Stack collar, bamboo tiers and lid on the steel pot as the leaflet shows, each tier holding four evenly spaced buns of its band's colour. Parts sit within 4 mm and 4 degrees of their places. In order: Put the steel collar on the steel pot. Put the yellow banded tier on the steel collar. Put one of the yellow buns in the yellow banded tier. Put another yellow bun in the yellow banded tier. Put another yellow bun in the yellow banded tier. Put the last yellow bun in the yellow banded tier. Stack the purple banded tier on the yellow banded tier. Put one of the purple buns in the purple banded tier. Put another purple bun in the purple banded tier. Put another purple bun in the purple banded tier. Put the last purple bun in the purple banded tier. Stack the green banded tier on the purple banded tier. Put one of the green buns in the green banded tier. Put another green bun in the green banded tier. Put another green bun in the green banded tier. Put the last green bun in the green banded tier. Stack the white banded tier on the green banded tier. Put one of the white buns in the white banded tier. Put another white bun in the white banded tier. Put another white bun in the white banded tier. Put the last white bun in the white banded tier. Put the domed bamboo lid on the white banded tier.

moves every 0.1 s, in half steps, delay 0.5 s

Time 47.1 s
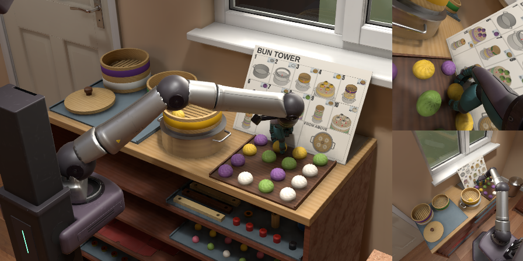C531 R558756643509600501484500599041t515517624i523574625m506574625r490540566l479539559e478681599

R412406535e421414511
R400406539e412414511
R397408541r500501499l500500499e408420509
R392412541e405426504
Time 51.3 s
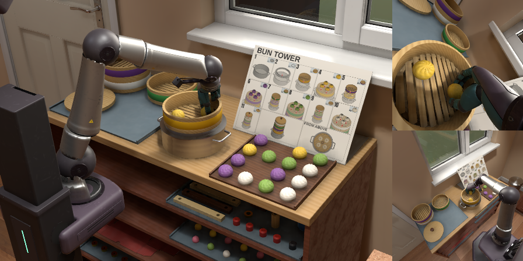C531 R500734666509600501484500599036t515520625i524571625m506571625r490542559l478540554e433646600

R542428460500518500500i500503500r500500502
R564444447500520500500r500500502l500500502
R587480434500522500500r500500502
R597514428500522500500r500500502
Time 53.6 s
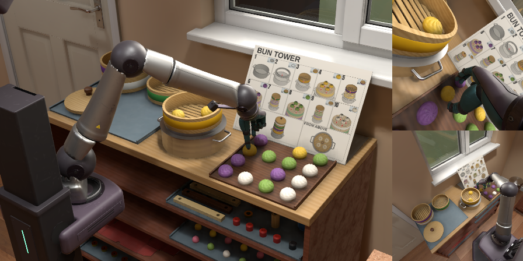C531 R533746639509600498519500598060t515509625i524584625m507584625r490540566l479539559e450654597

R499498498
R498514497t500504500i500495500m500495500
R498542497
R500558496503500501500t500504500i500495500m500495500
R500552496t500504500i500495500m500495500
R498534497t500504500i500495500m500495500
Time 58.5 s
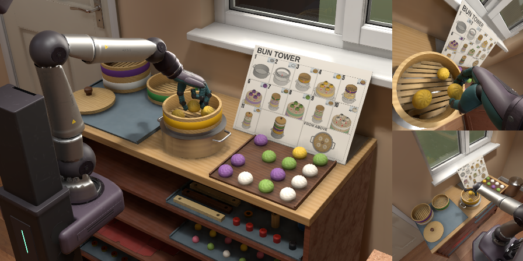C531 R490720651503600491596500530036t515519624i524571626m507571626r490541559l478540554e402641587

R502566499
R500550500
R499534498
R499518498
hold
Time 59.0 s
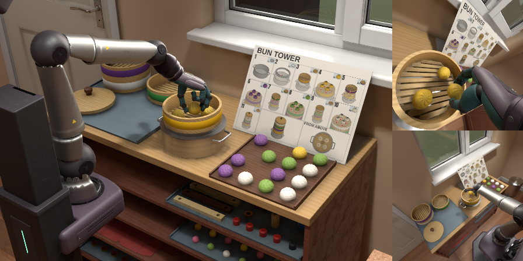C531 R490723651502600491596500529036t515519624i524571626m507571626r490541559l478540554e403641588

hold
hold
Rt500503500i500499500m500499500
R501498497t500499500i500501500m500500501
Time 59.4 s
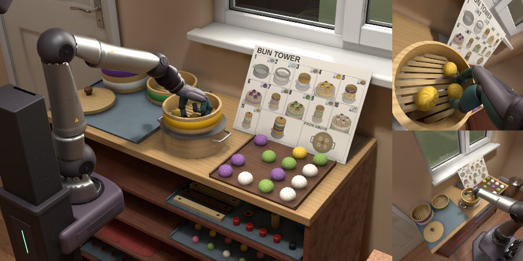C531 R490733651502600491596500530036t515519624i524571626m507571626r490541559l478540554e406641591

R501494497t500498500i500502500m500502500
R501488497t500496500i500505500m500504500
R500476500t500490500i500512500m500513499r500500502l500500501
R501460502i500512499l501499503
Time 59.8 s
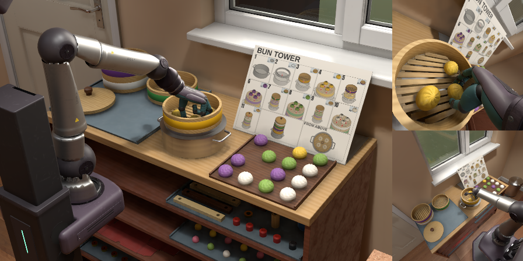C531 R490734651503600491596500529036t515519624i524571626m507570626r490541559l478540554e407641591

R510442506t500495500i500508499l501498503
R524428509i500503500r500500502l501499503
R550432503500502500500l500500502
R576446496r500500502l500500502
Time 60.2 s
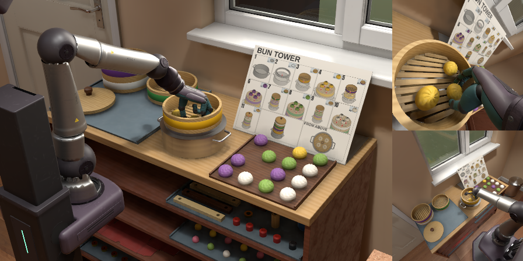C531 R490733651503600491596500530043t515516624i524574626m507574626r490541559l478540554e406641591

R603472482500504500500r500500502l500500502
R622494471502506499500
R631516464502506499500r500500502
R634530460502506499500r500499501
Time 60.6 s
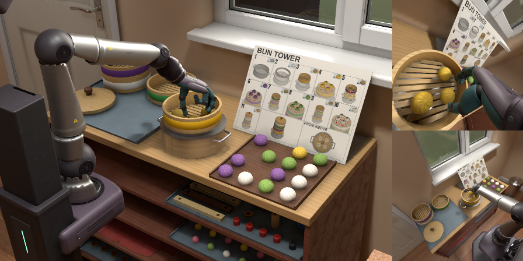C531 R493723652503600491596500529060t515509624i524585625m507584625r490541562l479539557e405641589

R632542461500506500500
R629550463500508500500r500499501
R627556464501508497500
R624560463501508497500
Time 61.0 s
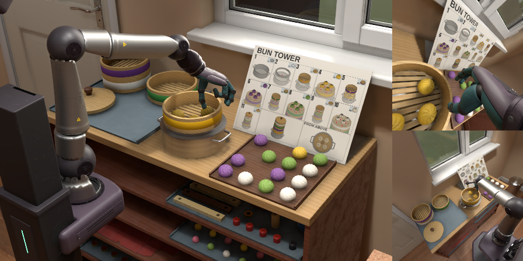C531 R510719650502600491596500527060t515509624i524585625m507584625r490541564l479539559e411641595

R624560463501506497500
R622560464500506500500
R623562466502506499500
R619560466502506499500
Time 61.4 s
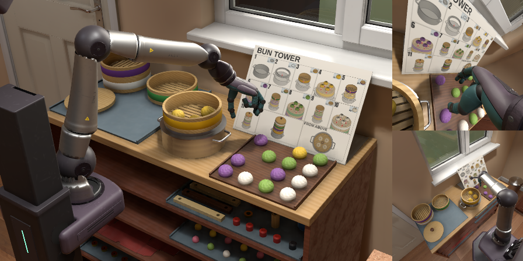C531 R530725644501600491597501524060t515510624i524585625m507584625r490540566l479539559e427645603

R605554470501506497500
R584542474
R551526484
R524512493
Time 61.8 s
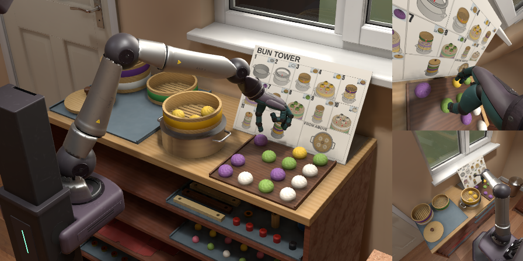C531 R554736638501600491598501519060t515510624i524585625m507584625r490540566l479539559e445653608

hold
hold
hold
hold
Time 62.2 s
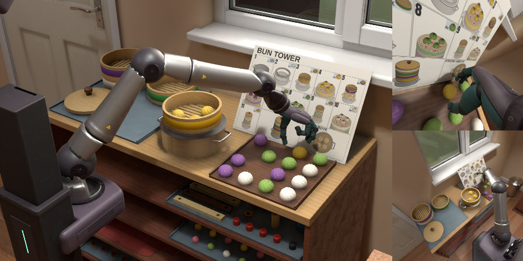C531 R572745633501600491599501517060t515510624i524585625m507584625r490540566l479539559e461664609

hold
R496496500
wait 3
R496526498500502500500t500506500i500495500m500495500
R495552496
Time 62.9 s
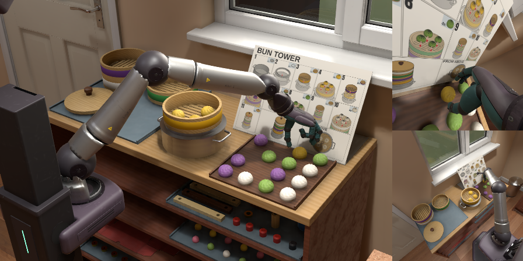C531 R573746632502600491599500516060t515510624i524585625m507584625r490540566l479539559e464667609

R495560496i500495500m500495500
R496544498t500504500i500495500m500495500
R497522499t500504500i500495500m500495500
Ri500495500m500495500
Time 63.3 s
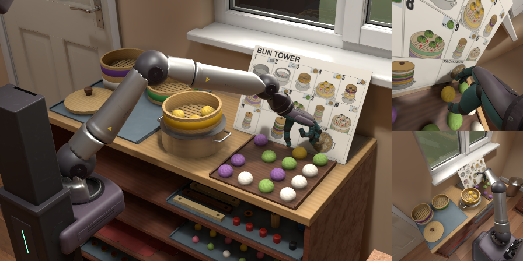C531 R573746633502600491599500516060t515510624i524585625m507584625r490540566l479539559e464667609

Rt500503500i500495500m500495500
Rt500499500i500494500m500498500
Rt500501500i500499500
R497500499t501506499i499499499m500498499r500500498l500500498
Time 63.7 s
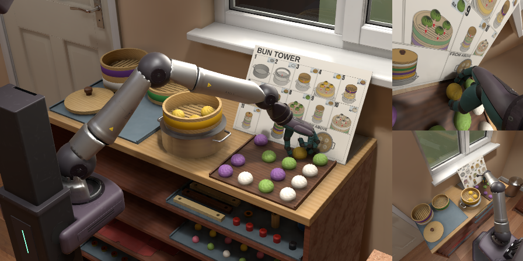C531 R573754632501600491599500516048t515515624i524579626m507578625r490540566l479539559e465669610

Rt501507499r500500497
R497496499t501507499i500498499m500497499l501500497
R498484501i500497500r500500497
R497468502r500500497l501501498
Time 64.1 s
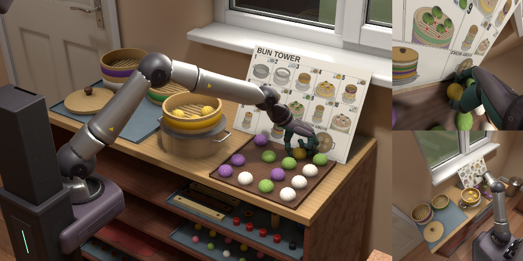C531 R573756632501600491599500516041t515517624i524573626m507573626r490540566l479539559e466669610

R478450510t500505500l500501498
R456440520
R432434534t500505500r499501498l500501498
R418432542
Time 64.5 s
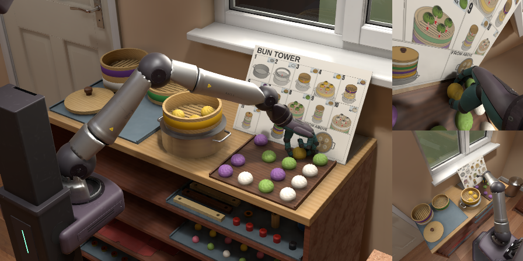C531 R573756632501600491599500516040t515519624i524573625m507573625r491540563l479539557e466669610

R405430548
R398430552t500506499i500496499m500496499r500501499
R392430553
R390430557
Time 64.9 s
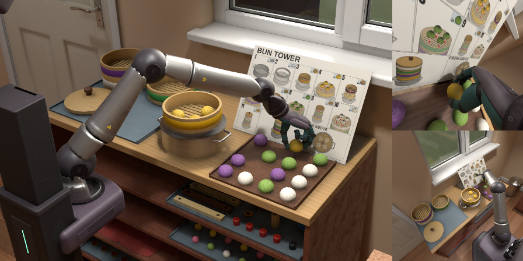C531 R569748634502600492599500516039t515519624i524573625m507573625r491540561l479540555e462665610

R388432558
R385434557
R385440557
R383446558
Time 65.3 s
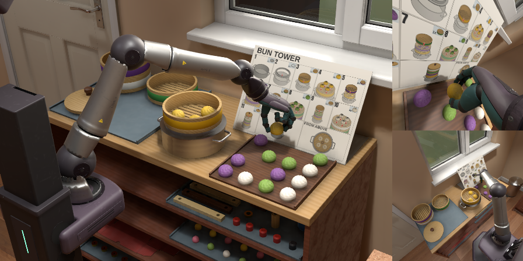C531 R553736643502600492599499516037t515520624i524572625m507572625r490541559l479541553e448656613

R382456559
R381468557
R380480556
R381492555
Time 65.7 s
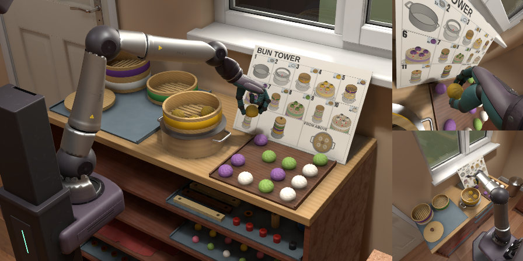C531 R534725653502600492599499516037t515520624i524572625m507572625r490541559l479541553e432648612

R385502553
R390508550
R403512544
R420510537
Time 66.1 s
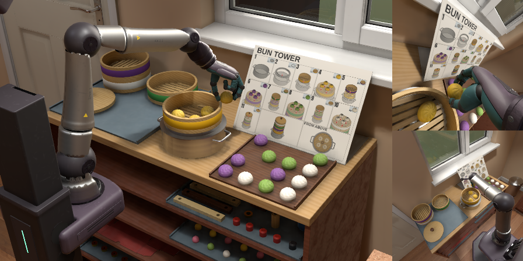C531 R514718663502600491599499516036t515520624i524572625m507571625r490541559l479541553e419644608

R448508523
R474502511
hold
hold
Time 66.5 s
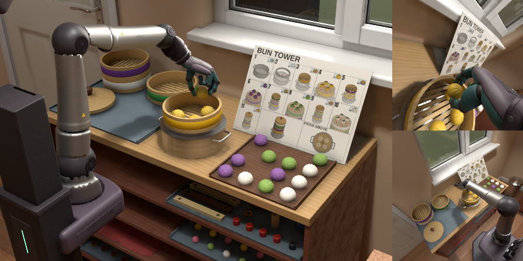C531 R494718672502600491599499516036t515520624i524571625m507571625r490541559l479541553e412642604

hold
hold
hold
R502500496
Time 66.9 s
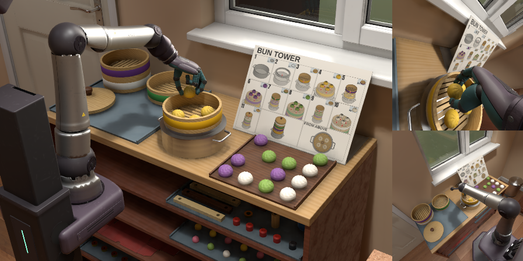C531 R486720676502600491599499516036t515520624i524571625m507571625r490541559l479541553e410642603

hold
hold
Ri500498500m500498500
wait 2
R500524496
R501550495
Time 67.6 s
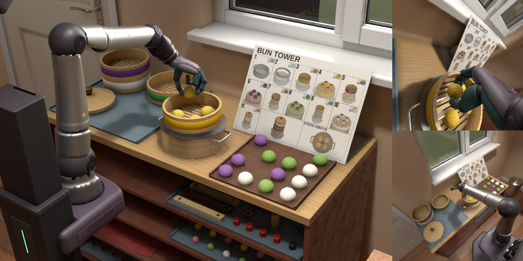C531 R486720676502600491599500516036t515520624i524571625m507571625r490541559l479541553e410642603

R501566495
R501564497
R499550498
R499536498
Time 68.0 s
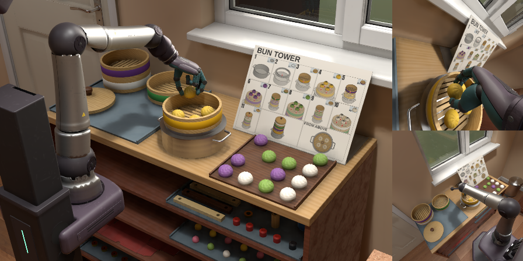C531 R486720676502600491599500516036t515520624i524572625m507572625r490541559l479541553e410642603

hold
hold
hold
hold
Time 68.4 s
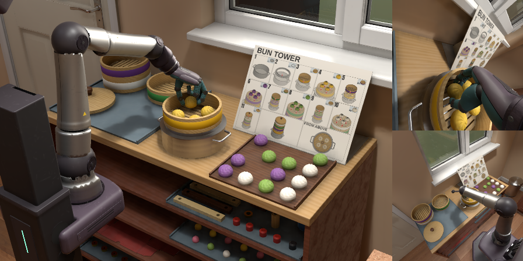C531 R486730676501600491599500516036t515520624i524572625m507572625r490541559l479541553e411643606

Rt500503500i500499500m500499500
R501496497t500499500i500499500m500499500
R501494497t500498500i500502500m500502500
R501490497t500496500i500504500m500505500
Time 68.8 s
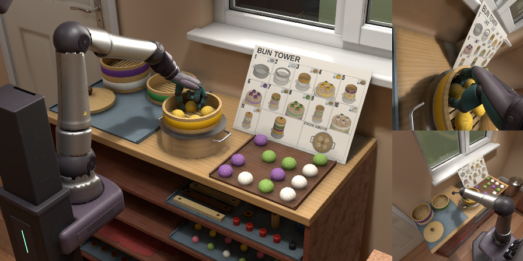C531 R486734676502600491599500516036t515521624i524572625m507572625r490541559l479541553e412643608

R499476498t500490500i500511500m500512500r500500502l500500502
R496460498500498500500i500511500m500511500r500499504l500500503
R488438503503492501500r500499505
R474424511503486501500r500499504
R458428531503480501500i499501500l500500502
R447442552503474501500r500500502
